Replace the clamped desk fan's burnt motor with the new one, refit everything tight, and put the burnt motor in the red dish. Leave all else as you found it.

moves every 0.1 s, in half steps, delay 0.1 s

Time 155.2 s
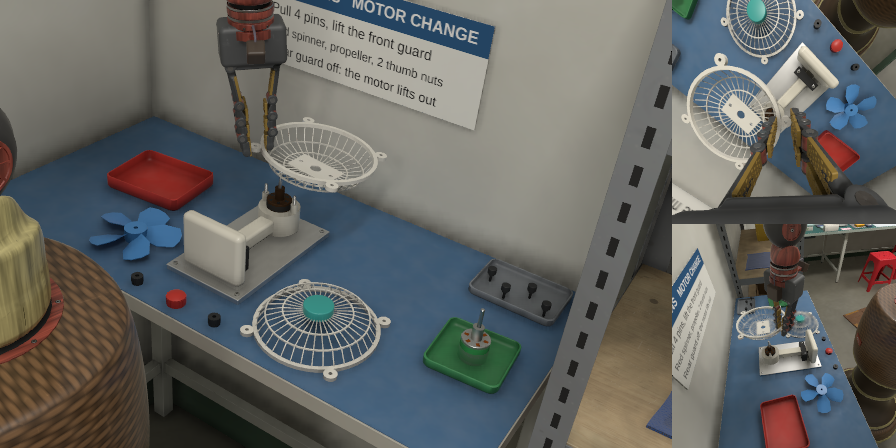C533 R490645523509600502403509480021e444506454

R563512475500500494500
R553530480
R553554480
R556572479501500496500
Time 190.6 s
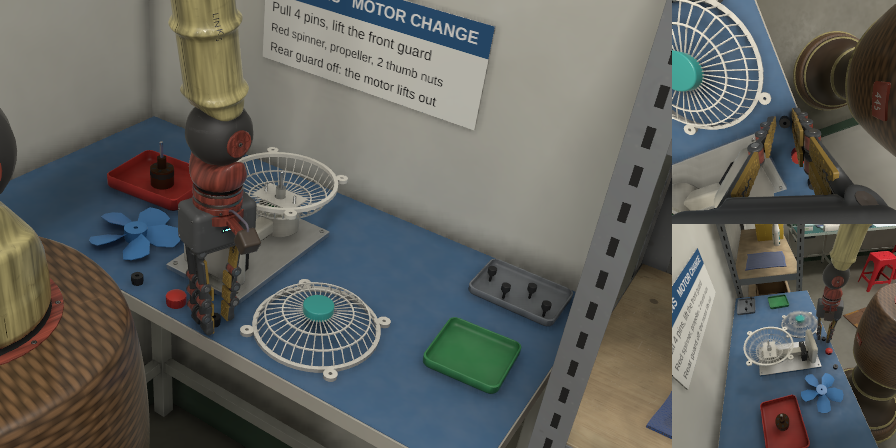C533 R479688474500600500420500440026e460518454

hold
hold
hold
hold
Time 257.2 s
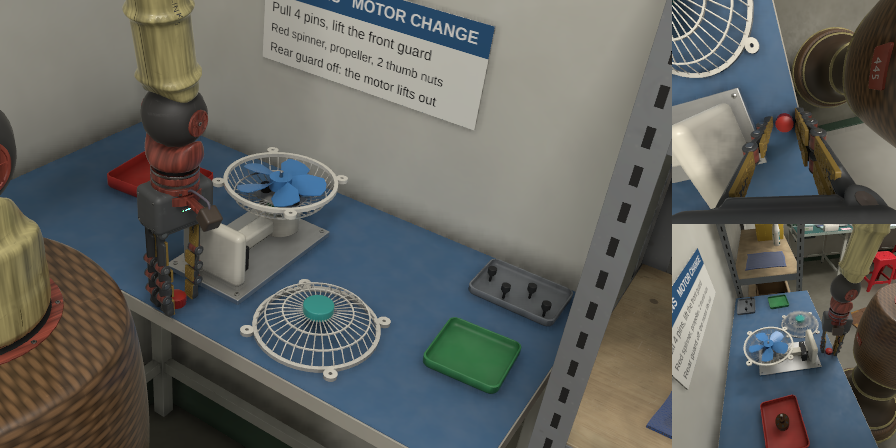C533 R464688484500600500428500430036e449518459

hold
hold
R501498498
hold
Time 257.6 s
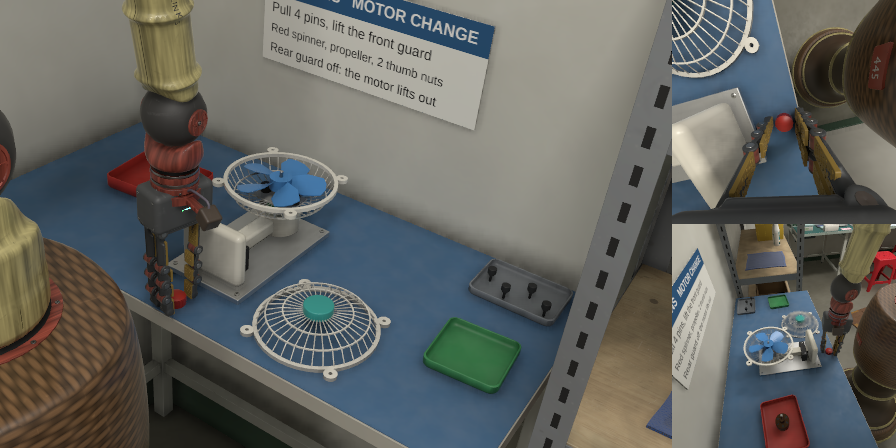C533 R464688484500600500428500430034e449518459

hold
hold
hold
hold
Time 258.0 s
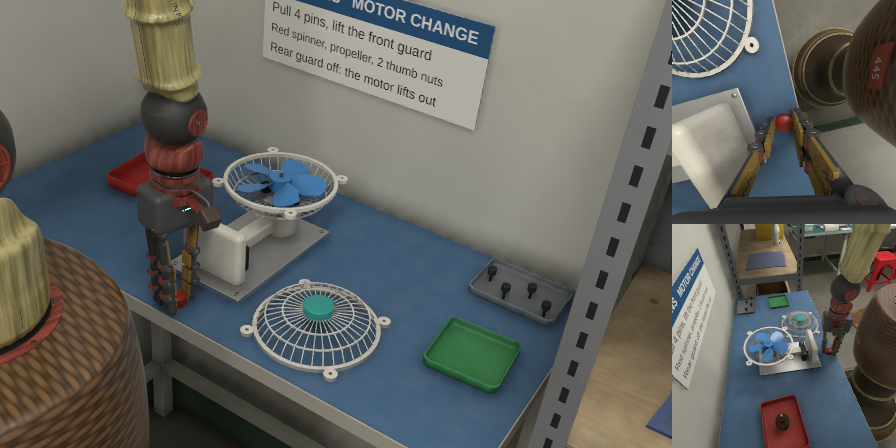C533 R464688484500600500428500430026e449518460

hold
R501494498
R501476498
R501452498
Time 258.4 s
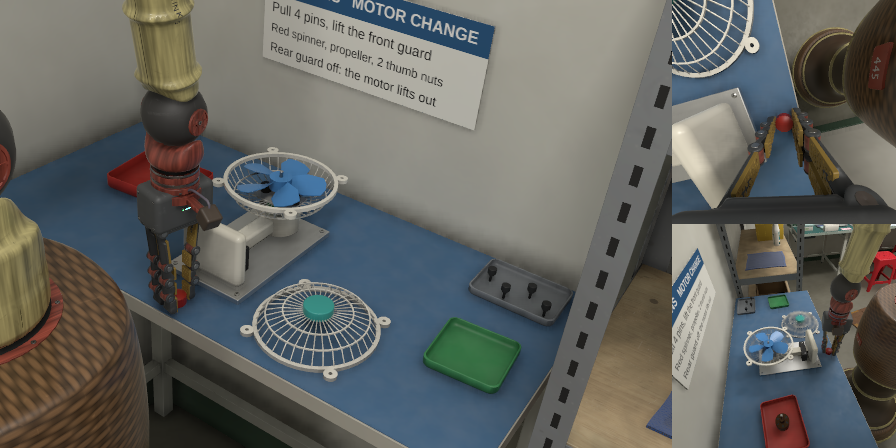C533 R464687484500600500428500430026e449518459

R499424497
R499404497
R501400498
R502408501
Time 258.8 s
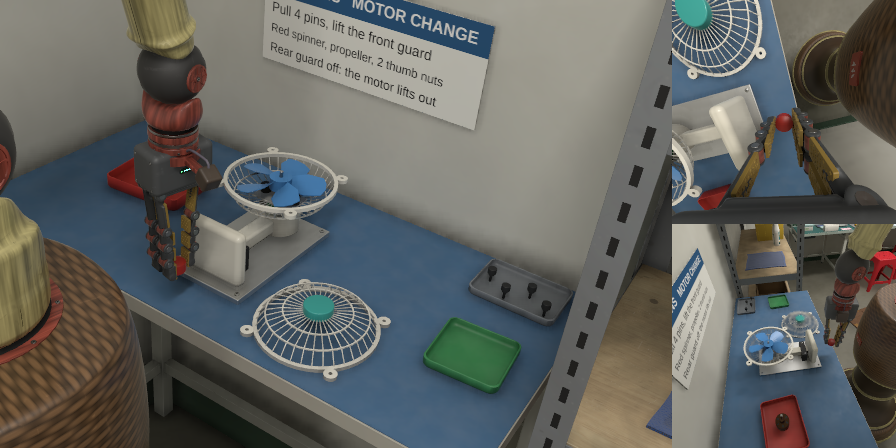C533 R464670484501600501428501430026e442508448

R509432511
R518456527499502502500
R533478551499504502500
R545486572500506500500
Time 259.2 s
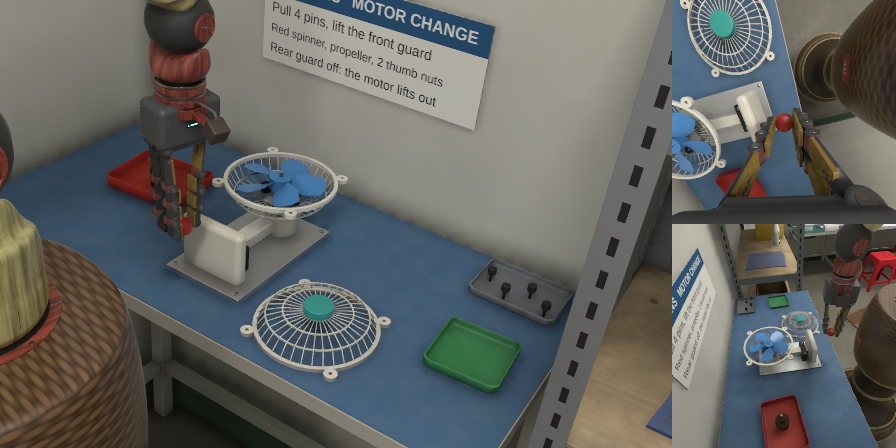C533 R466658488500600501427500431026e436501438

R551488585500506500500
R553488588501506498500
R551488585503506499500
R551486585503506499500
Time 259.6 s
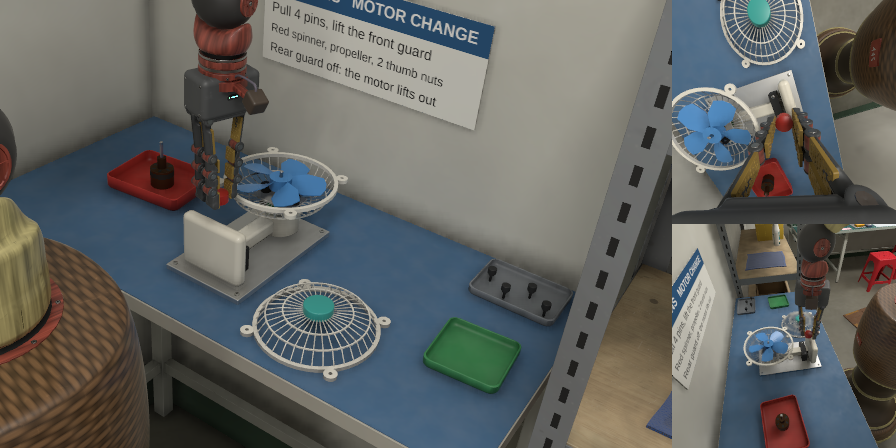C533 R477656507500600499424499434026e443505449

R553486586503506499500
R553488586503506499500
R550488583502506501500
R546490575503506499500
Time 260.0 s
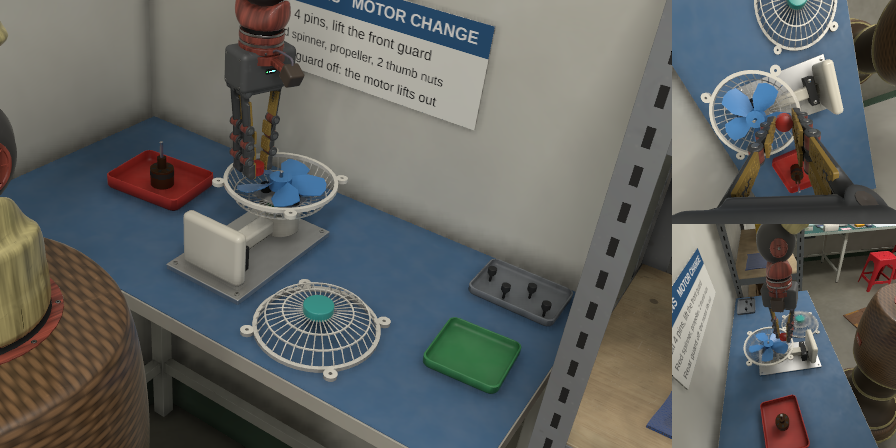C533 R489654526500600500422499438026e449510461

R533500551
R520510528
R508508509
R502500501500500500500
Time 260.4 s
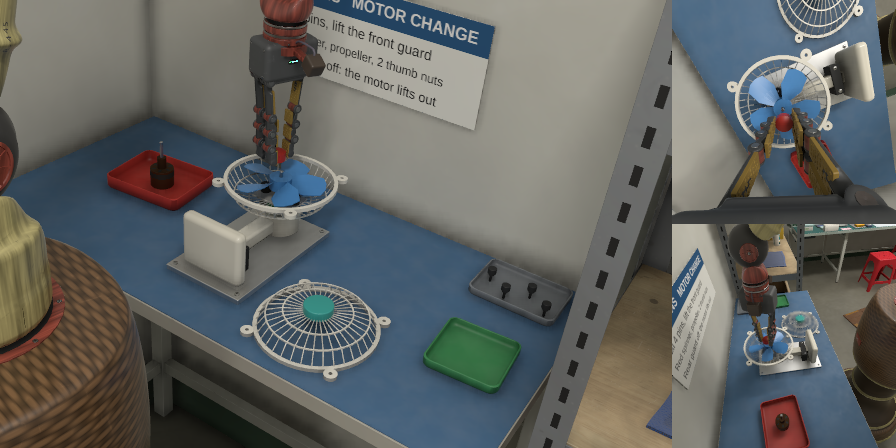C533 R495655537500600500420500440026e454515469

hold
hold
hold
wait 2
R507506486
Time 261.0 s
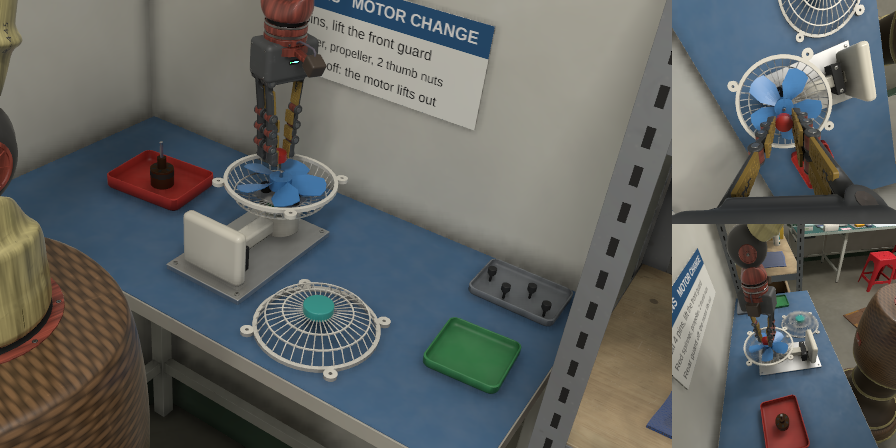C533 R495655537500600500420500440026e455516469

R515516475
R512522479
R503518491
R499510497
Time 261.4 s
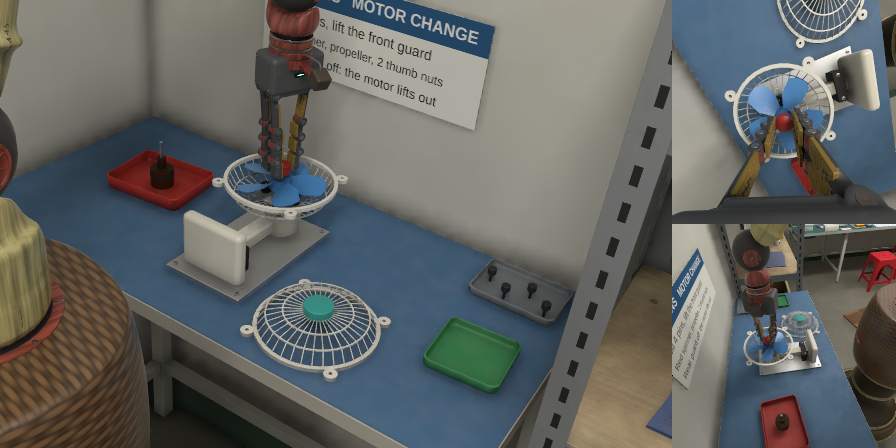C533 R497659534500600500420500440026e456517469

hold
hold
R498500499500546500500
R498500499500592500500
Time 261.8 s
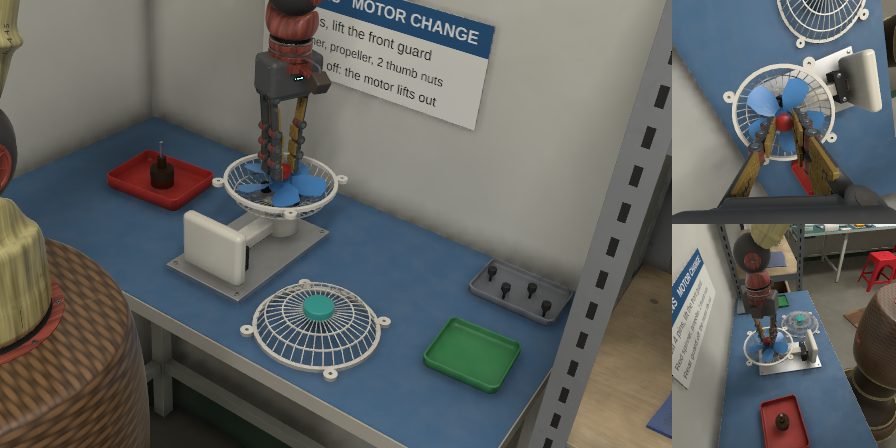C533 R497660534500600500418500443026e457518470

R500500500501610498500
R500500500501610498500
R500500500501610498500
R500500500500612500500
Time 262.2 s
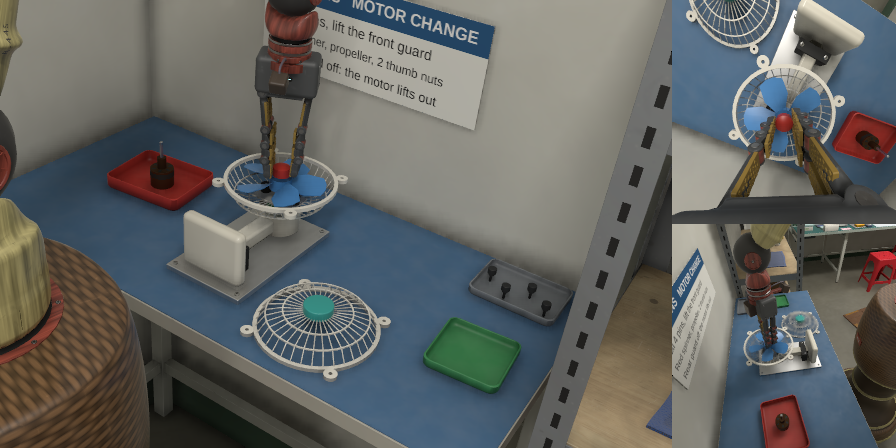C533 R497660533500600500402500519026e457518470

R500500500500612500500
R500500500501604498510
R500500500501566498500
hold
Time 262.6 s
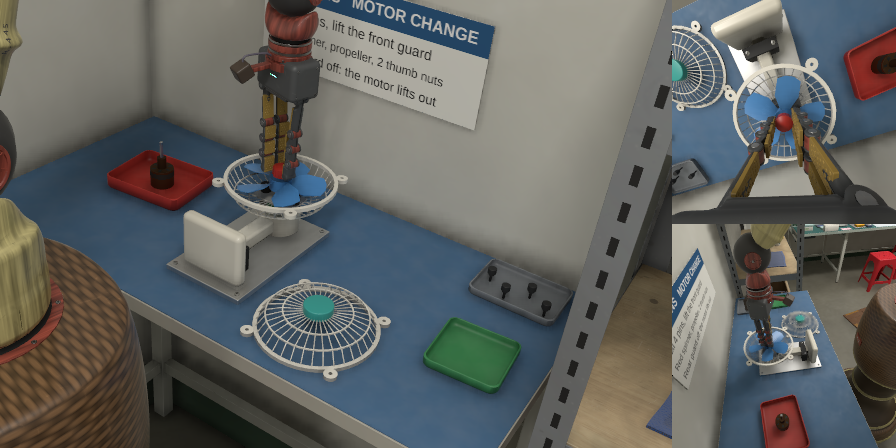C533 R497660534500600500442500581026e457518470

hold
hold
hold
R501494496
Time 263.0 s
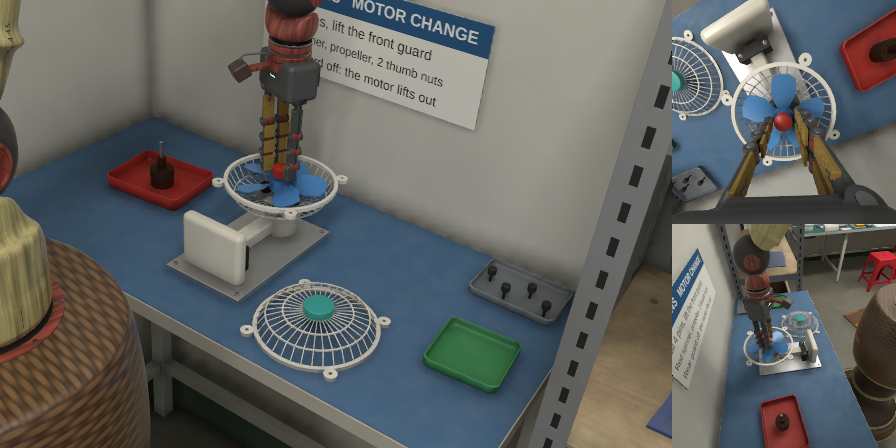C533 R497660534500600500445500584036e457518470

R506494508
R507494517
R489494502
R470494481
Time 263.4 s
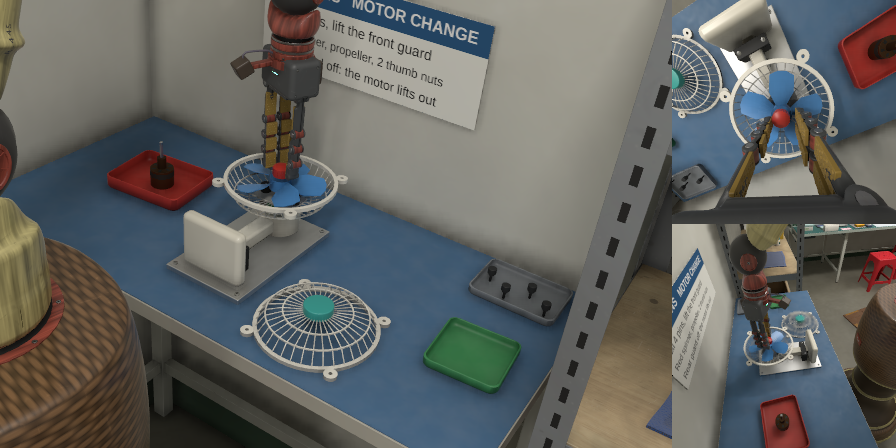C533 R498660536500600500445500584037e457519471

R466494463
R482494460
R530496493
R567498533
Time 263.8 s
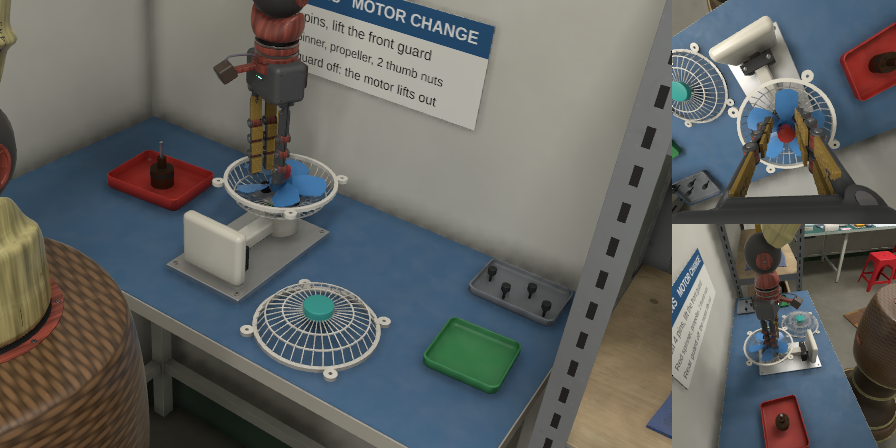C533 R493659530500600500445500584037e454515467

R547498541
R497498520
R458494494
R450492472
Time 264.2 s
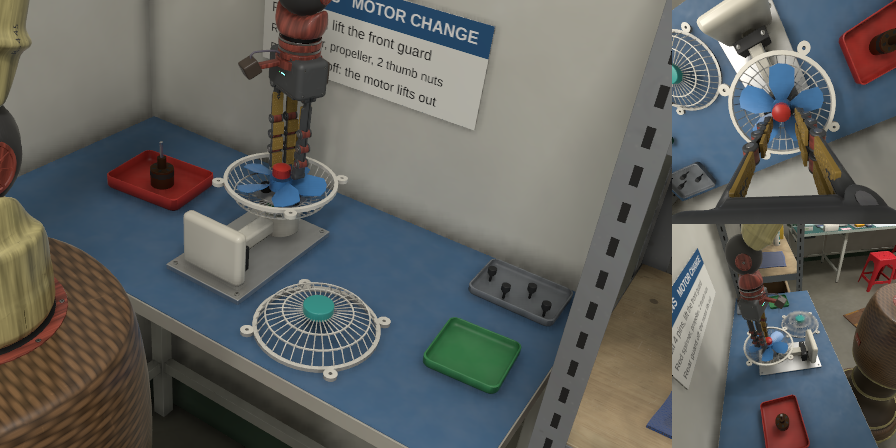C533 R499660537500600500445500584036e458519471

R462492462
R485494463
R535500497
R569500534
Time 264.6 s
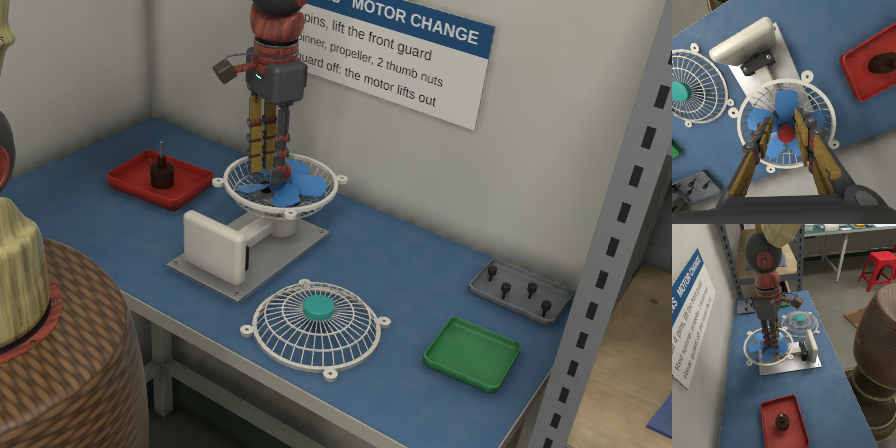C533 R493659530500600500445500584037e454515467

R544500538
R495498520
R458492494
R452492473
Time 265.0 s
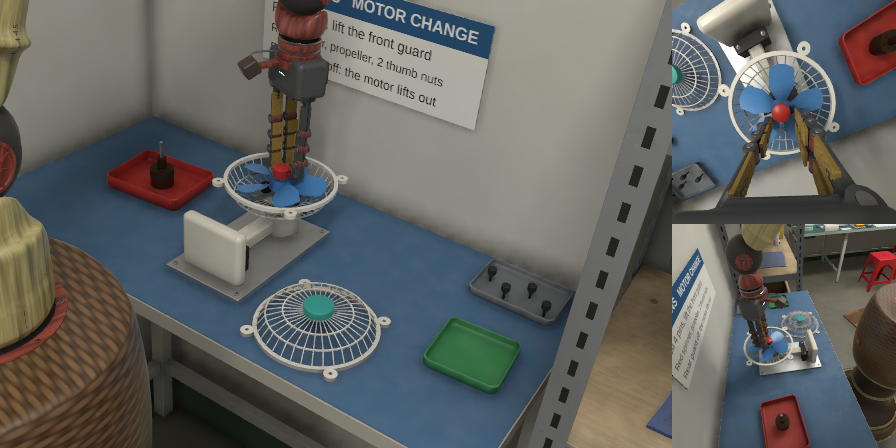C533 R499660537500600500445500584037e458519471

R462494462
R487496464
R535498497
R567498533
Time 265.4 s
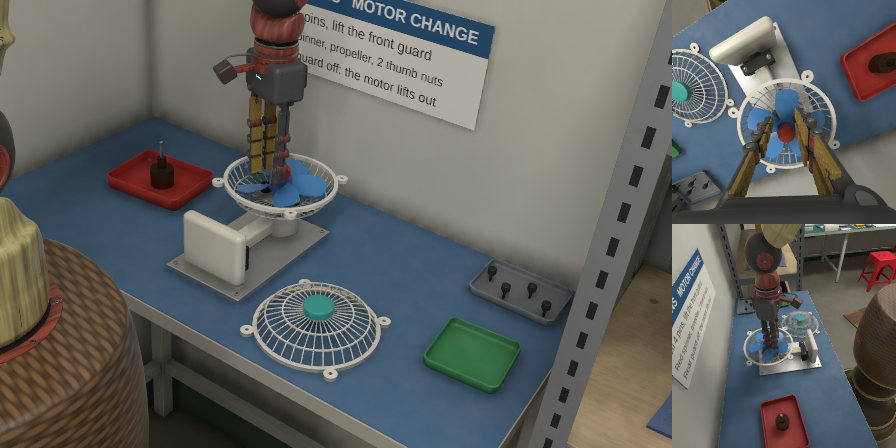C533 R493659530501600500445500584037e454515467

R544498538
R495498520
R458494494
R452492473
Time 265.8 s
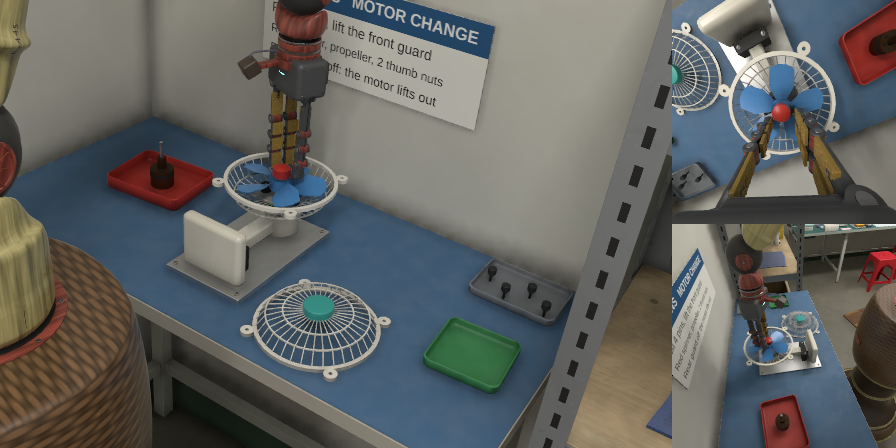C533 R499660537500600500445500584036e458519471

R464492462
R487494464
R533500496
R567500533
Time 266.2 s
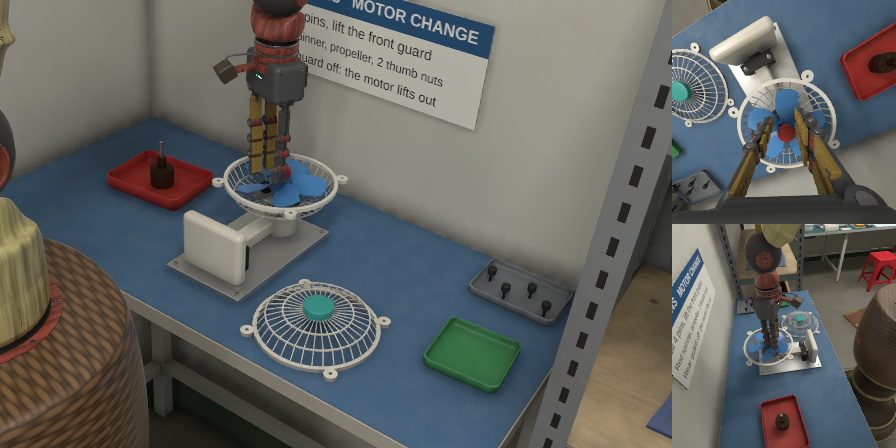C533 R493659530500600500445500584037e454515467

R544500538
R495498520
R460494495
R452492473
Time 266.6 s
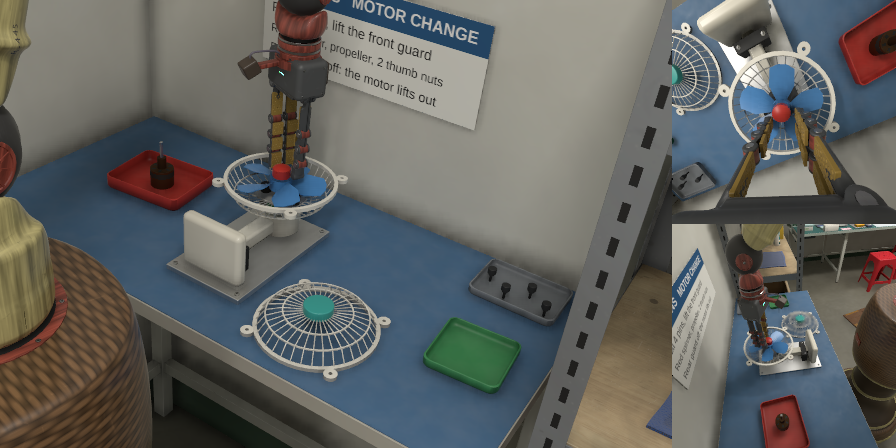C533 R499660537500600500445500584036e458519471

R462492462
R478494459
R495498471
hold
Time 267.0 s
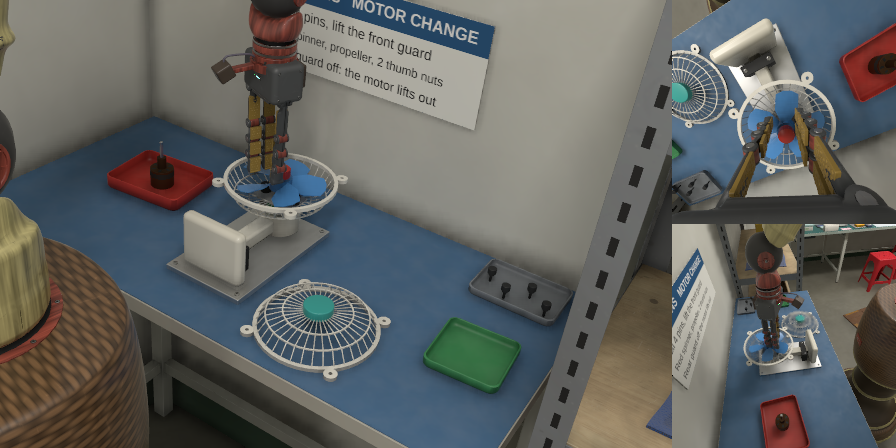C533 R492659529501600501445500584036e454515467

hold
R542500521
R572500544
R547500541
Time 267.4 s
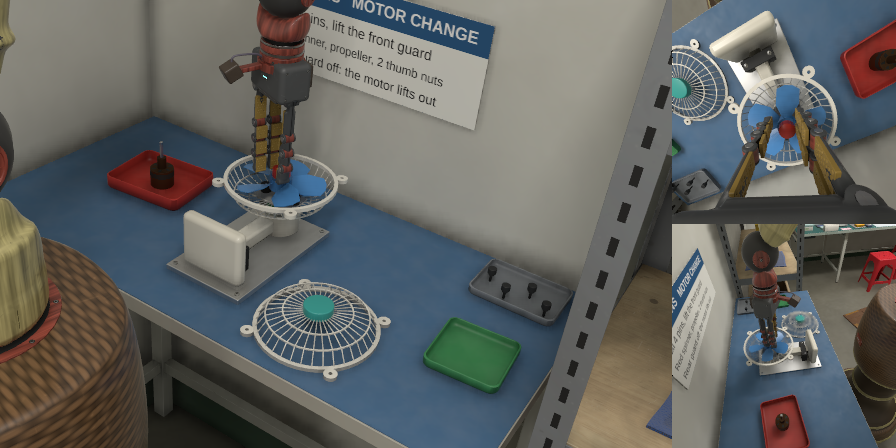C533 R497659532500600501445499583036e455516468

R497498520
R460494495
R452492473
R462494462
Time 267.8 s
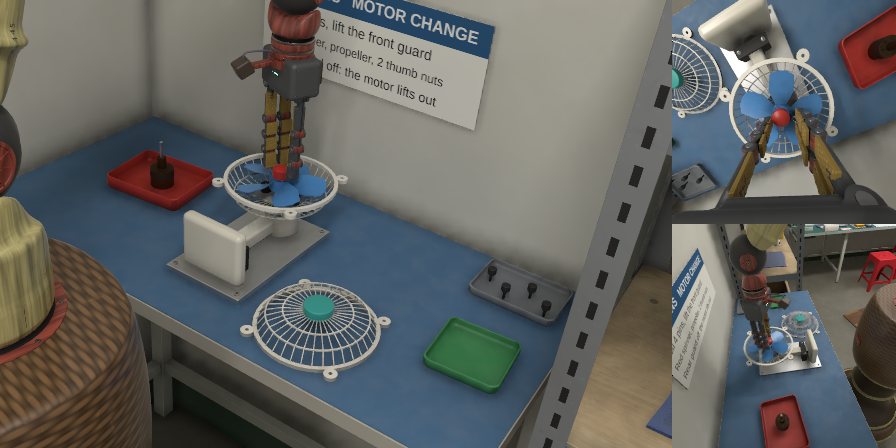C533 R497660535500600500445500584037e457518471

R487496464
R535498497
R567498533
R544498538
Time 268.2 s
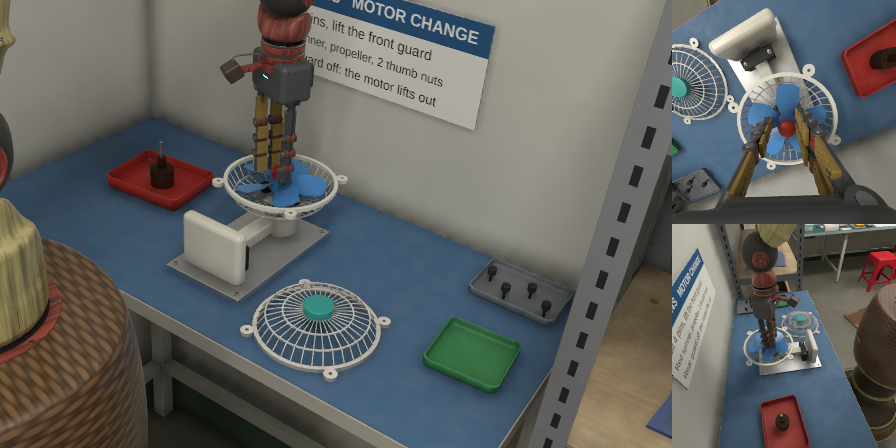C533 R497659532500600501445500584036e456516468

R495498520
R458494494
R452492473
R462494462
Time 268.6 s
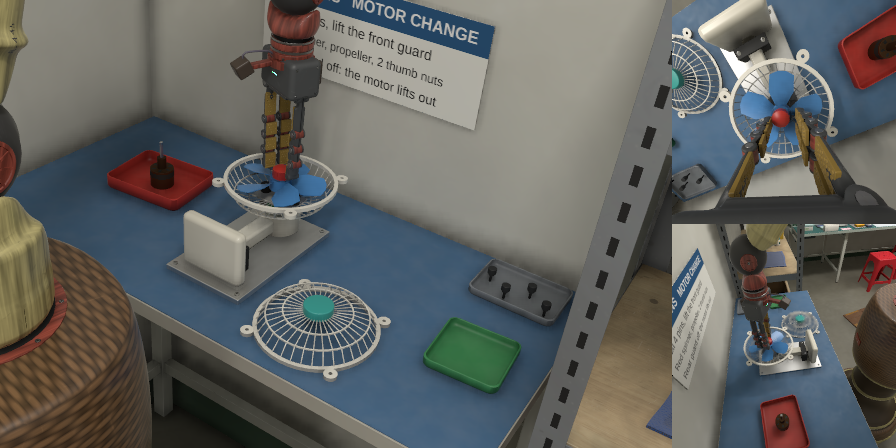C533 R496660535500600500445500584037e457518471

R487496464
R535498497
R567498533
R544498538
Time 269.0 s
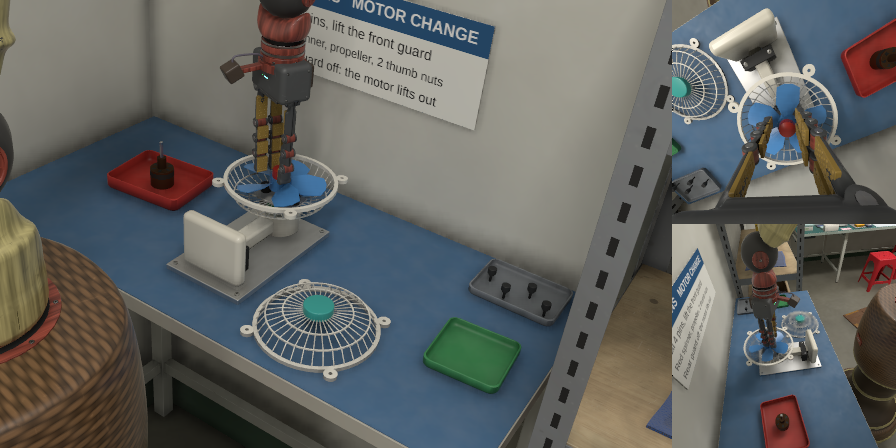C533 R497659532500600501445500584036e455516468

R495498520
R458494494
R452492473
R462492462
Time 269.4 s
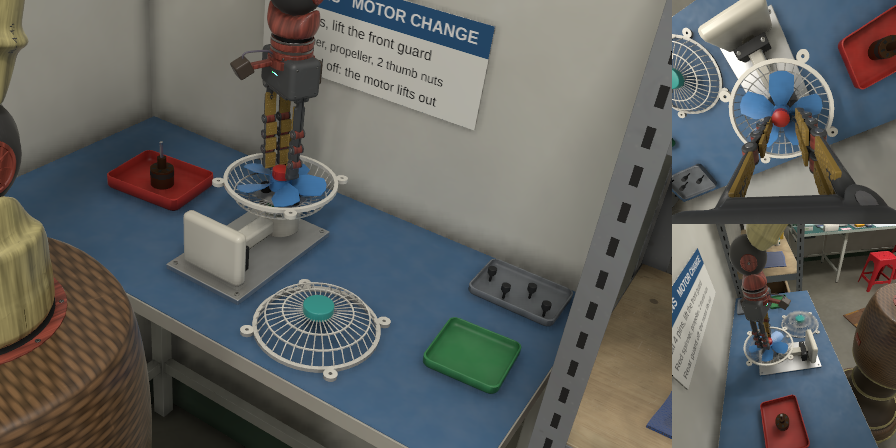C533 R496660535500600500445500584037e457518471

R487494464
R535500497
R567500533
R544500538
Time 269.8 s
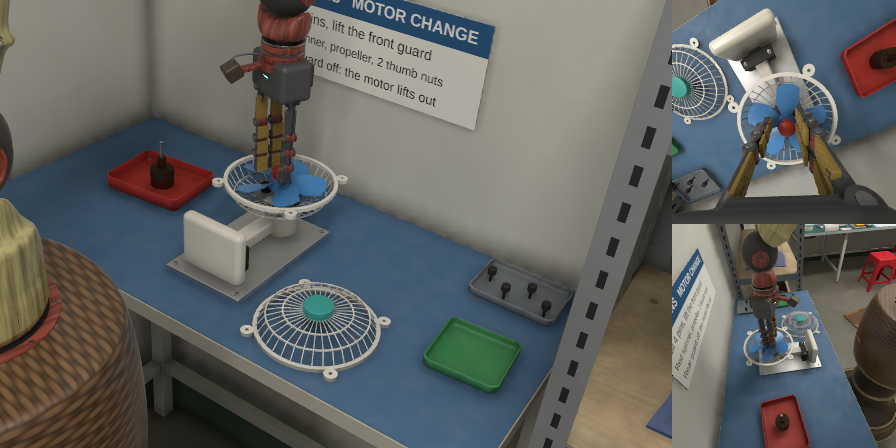C533 R497659532500600501445500584036e455516468

R497498520
R460494495
R452492473
R457494458
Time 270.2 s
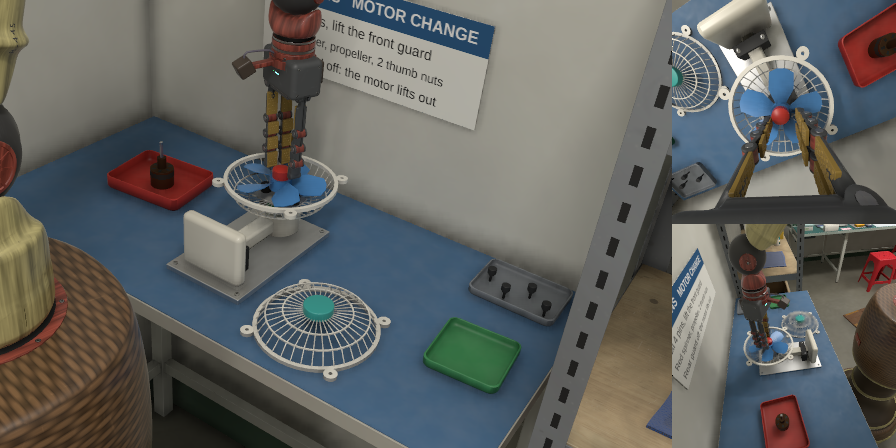C533 R498660535501600500445500584037e457518471

R478496459
R533498496
R569500534
R549500542
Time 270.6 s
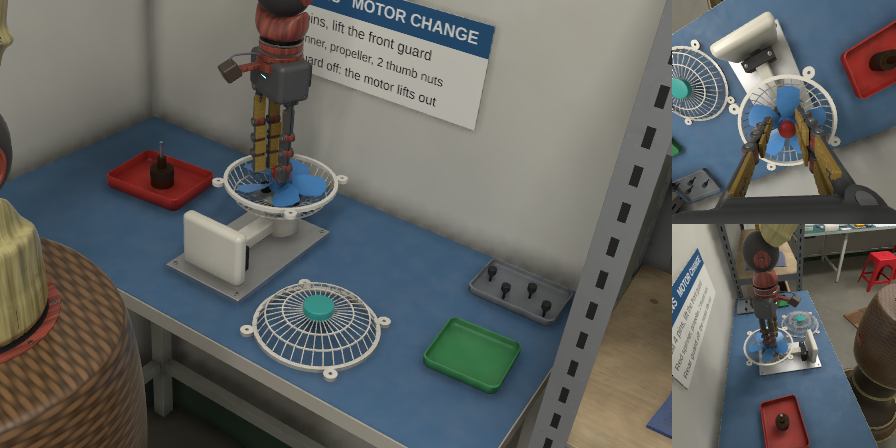C533 R496659532500600501445500583036e455516468

R499502521
R458496494
R450490472
R454492455
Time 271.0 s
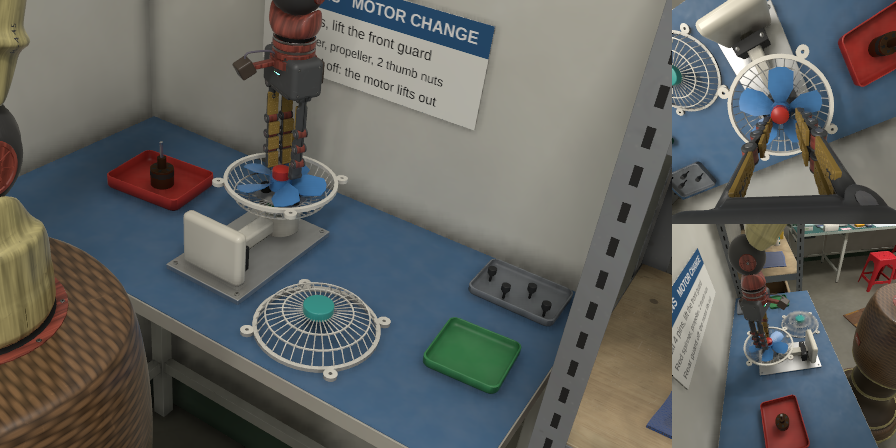C533 R498660536501600501445500584037e457518471

R480496459
R535498497
R569502534
R549500542
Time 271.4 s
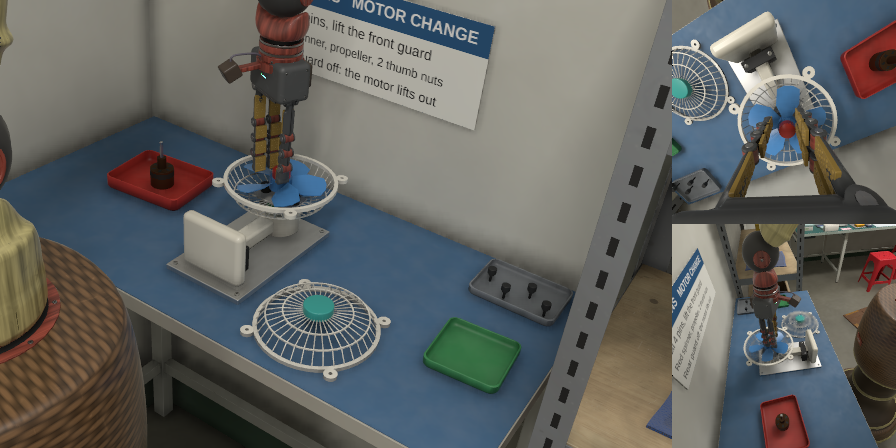C533 R496659532500600501445500583036e455516468

R499500521
R458494494
R448490472
R454494455
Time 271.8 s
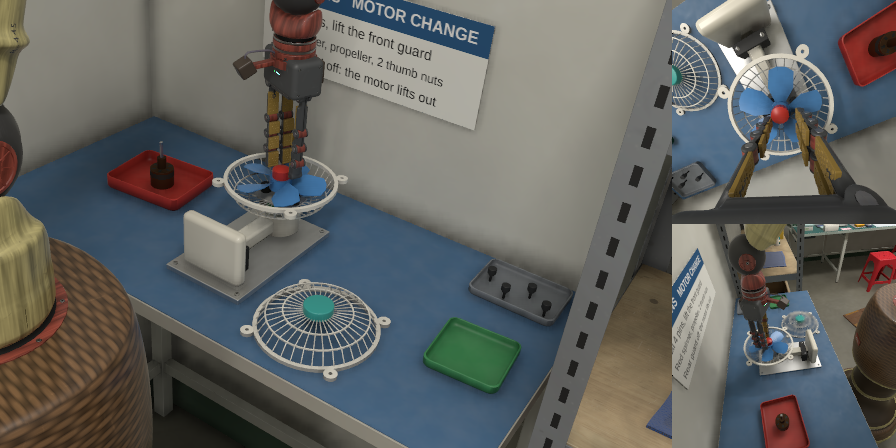C533 R498660536501600500445500584037e457518471

R473496455
R495498471
hold
R503500497
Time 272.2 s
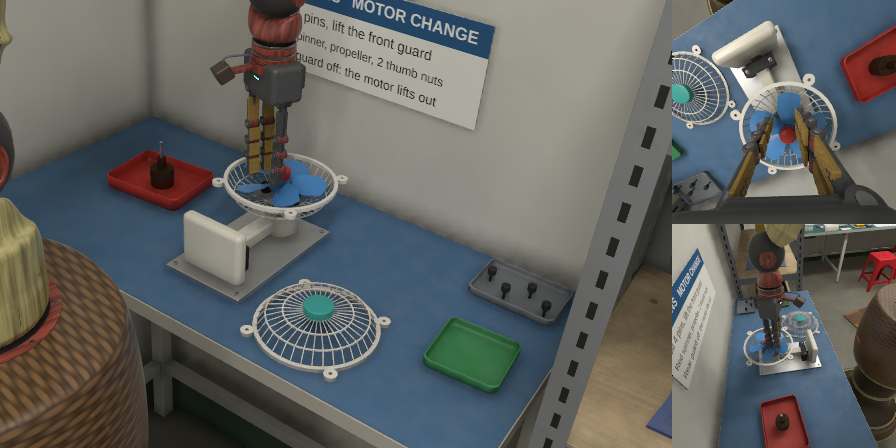C533 R492659529500600501445500584036e453515466

hold
R509498499
R542498521
R571500541
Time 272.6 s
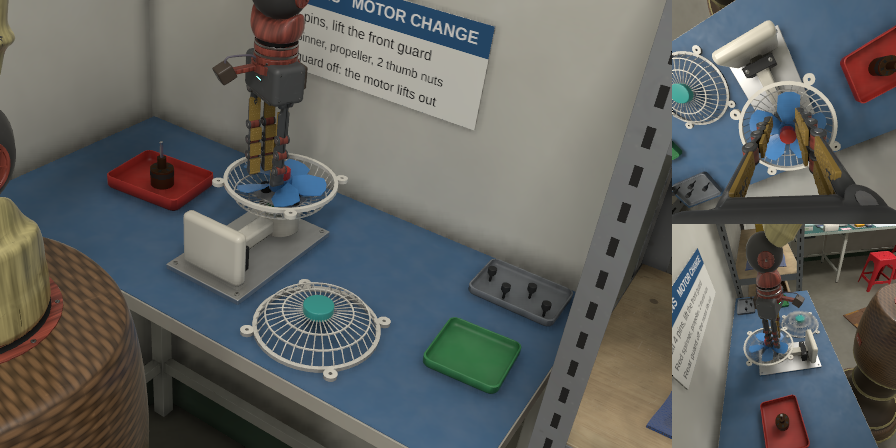C533 R492659529499600500445500583037e454515466

R547502531
R494506504501502498463
R474500489
R482492492
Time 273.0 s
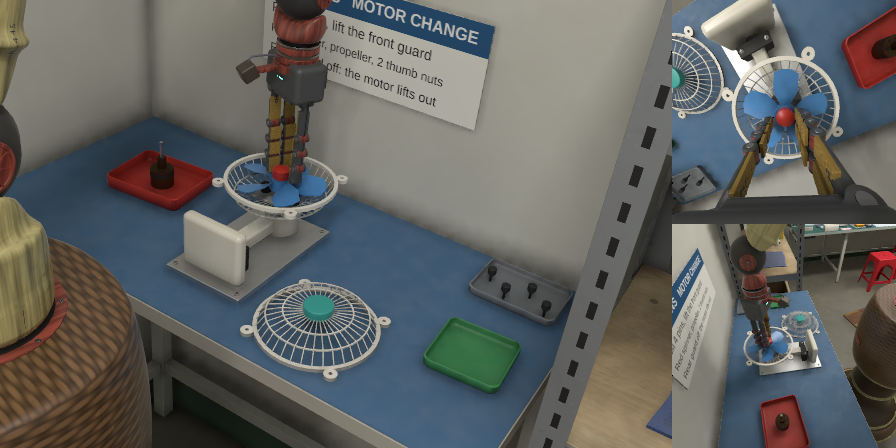C533 R498661534499600500445500584036e458519470

hold
hold
hold
hold
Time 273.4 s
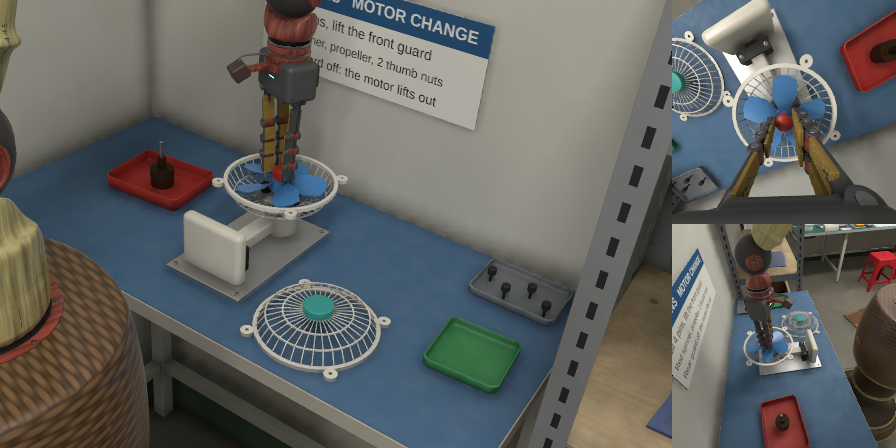C533 R497660534500600500445500584027e457518470

hold
hold
hold
R501498498500508500500
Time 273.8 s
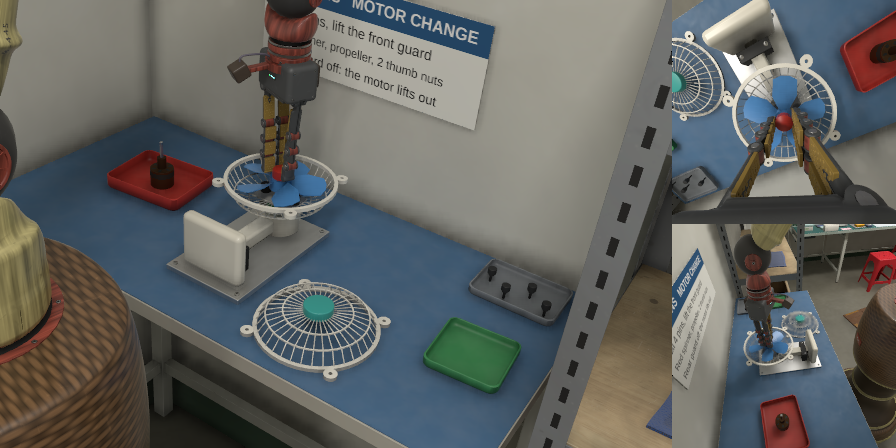C533 R497660534500600500445500584026e457518470

R501498498500546500500
R501498498500590500500
R502498501501612498500
R501498498503606499500
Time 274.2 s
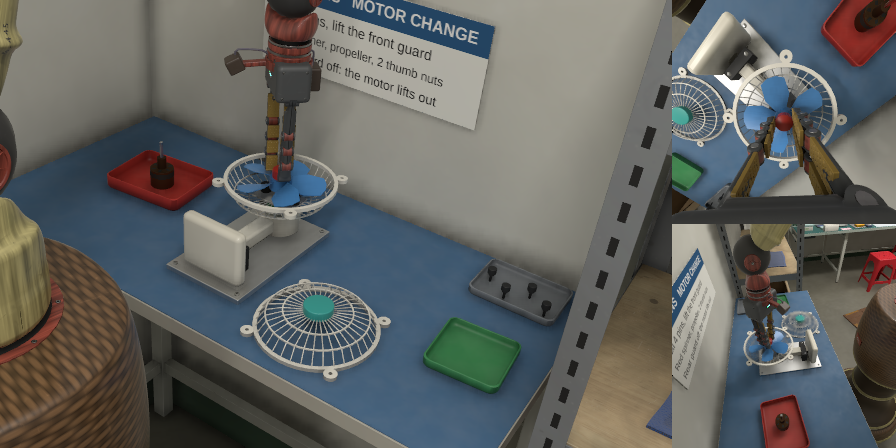C533 R497660534500600499484501599027e457518470

R501498498501568498500
R501498498500528500500
R501498498502508501500
hold
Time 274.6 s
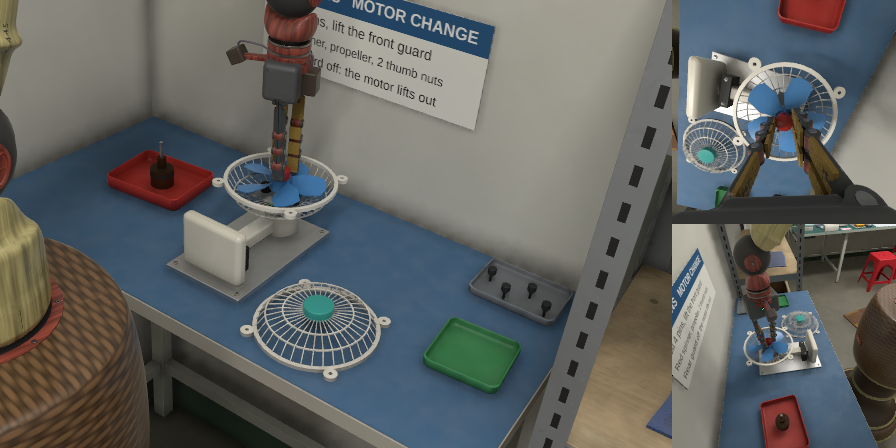C533 R497660534500600499524501597026e457518470

hold
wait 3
R501498498502520501500
R501498498502536501500
R501498498500530500500
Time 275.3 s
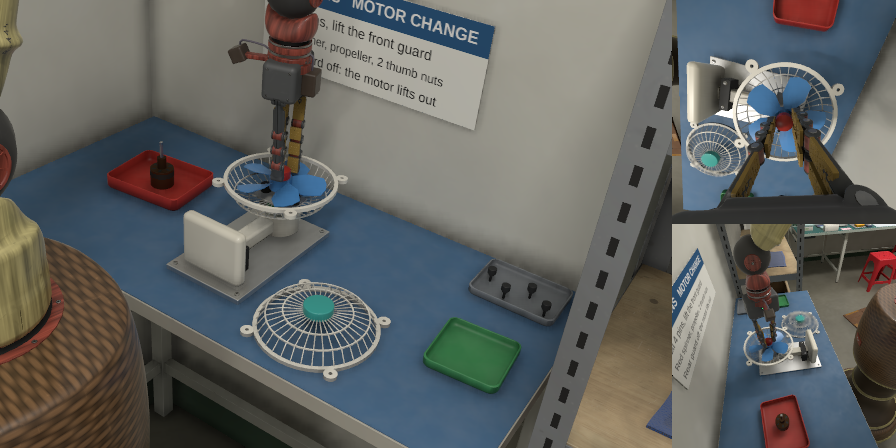C533 R497660534500600500532500595026e457518470

hold
hold
hold
hold
hold
